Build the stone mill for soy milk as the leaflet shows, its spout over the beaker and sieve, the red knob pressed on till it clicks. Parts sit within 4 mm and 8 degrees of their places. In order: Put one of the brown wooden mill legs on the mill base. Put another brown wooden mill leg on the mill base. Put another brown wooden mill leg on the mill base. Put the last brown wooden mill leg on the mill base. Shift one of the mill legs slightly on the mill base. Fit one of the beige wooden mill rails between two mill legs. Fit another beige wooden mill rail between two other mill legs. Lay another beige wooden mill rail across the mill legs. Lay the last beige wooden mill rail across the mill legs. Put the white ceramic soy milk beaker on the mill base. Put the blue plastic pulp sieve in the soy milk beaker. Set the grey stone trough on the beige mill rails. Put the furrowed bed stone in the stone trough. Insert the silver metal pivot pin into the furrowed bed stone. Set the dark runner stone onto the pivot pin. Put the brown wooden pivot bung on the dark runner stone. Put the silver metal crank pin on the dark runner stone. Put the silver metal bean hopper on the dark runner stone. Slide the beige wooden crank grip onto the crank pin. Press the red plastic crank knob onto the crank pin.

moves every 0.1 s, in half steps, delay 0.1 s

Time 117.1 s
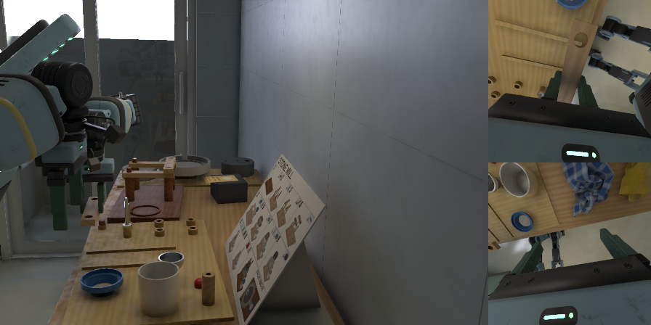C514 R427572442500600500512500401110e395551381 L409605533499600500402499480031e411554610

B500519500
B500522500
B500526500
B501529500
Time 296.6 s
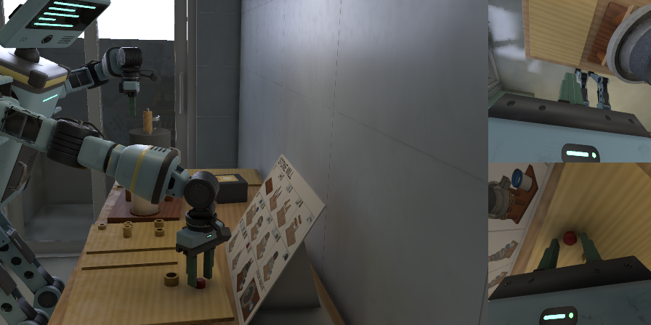C514 R478634502500600500438500422042e405559517 L396572710500600500512500401000e345539763

hold
R500498502500500500460
R500500500500500500460
R500500500500500500460
hold
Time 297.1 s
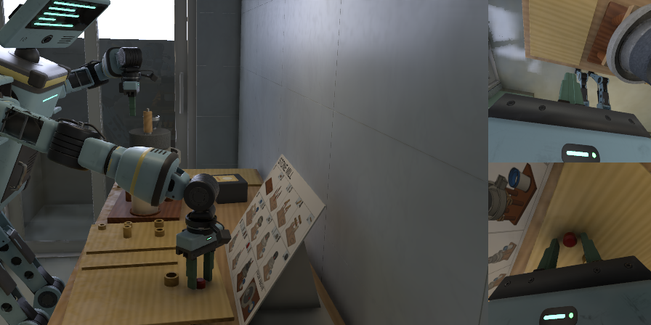C514 R478634501500600500438500422042e405560517 L396572710500600500512500401000e345539763

hold
R500500500500500500466
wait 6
R500500498
hold
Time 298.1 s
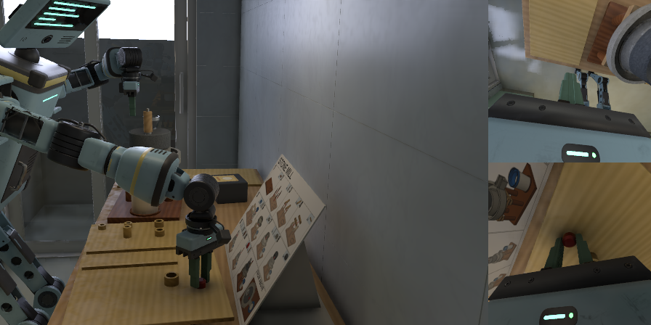C514 R478634501500600500438500422025e405560517 L396572710500600500512500401000e345539763

hold
hold
R500488500
R499474502
R497466511500498500500
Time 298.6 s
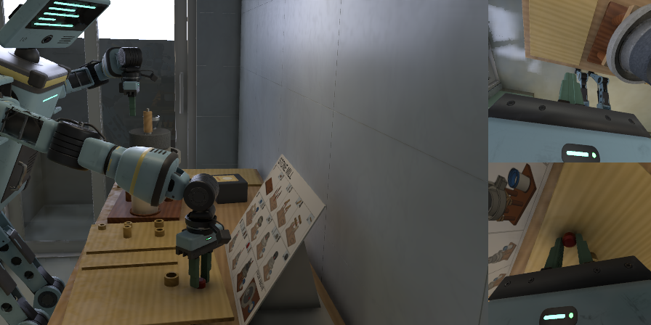C514 R478634501500600500438500422025e405560516 L396572710500600500512500401000e345539763

R490464525500494500500
R481458548500490500500
R472454571502486500500
R467452583502484501500
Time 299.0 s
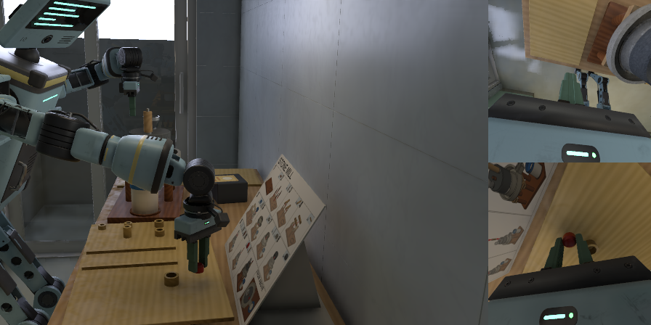C514 R476626507500600499441500419025e401553509 L396572710500600500512500401000e345539763

R466450587500482502500
R467448591500482500500e491464488
R465448591500482500500e495462495
R465448589502482501500
